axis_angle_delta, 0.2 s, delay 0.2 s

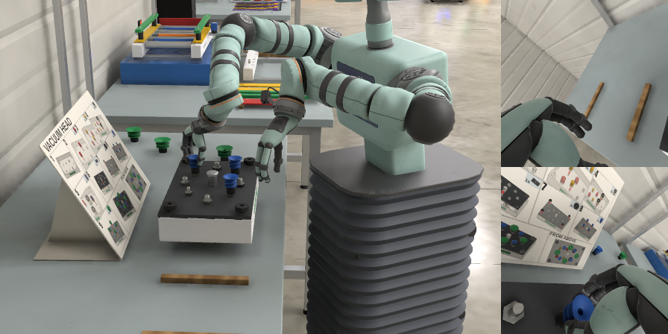R 533 -14 143, 1 0 -100, 30 -96 0, 19, tips 13 23 104, 21 54 105, 5 54 104. L 471 291 218, 0 0 -100, -77 -63 0, 43, tips 13 -11 104, 20 -67 105, 5 -67 105. Base. Camera 1005 1497 750, -35 -86 -37, -93 38 0

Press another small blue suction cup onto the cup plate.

right position: 0.0 -0.1 0.3; rotation: -0.31 0.95 -0.01 0.4; gripper: 0.4; thumb: 0.4 3.2 -1.4; index: -0.3 -1.6 -0.6; middle: 0.0 -1.5 -0.6
left position: 0.1 0.0 0.0; rotation: 0.99 0.04 0.12 0.1; gripper: 4.3; thumb: 0.0 0.0 0.0; index: 0.0 0.0 0.0; middle: 0.0 0.0 0.0
base: 0.0 0.0 0.0
